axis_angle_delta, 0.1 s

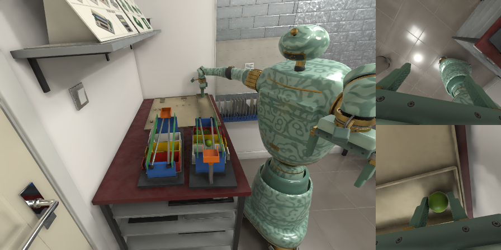R 116 -822 26, 0 0 -100, -41 -91 0, 39. L 383 331 250, 1 0 -100, 0 -100 0, 110. Base. Camera 848 488 592, -35 -79 -50, -90 43 -6

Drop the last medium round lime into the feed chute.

right position: 0.0 0.0 0.0; gripper: 3.4
left position: 0.0 0.0 0.0
base: 0.0 0.0 0.0
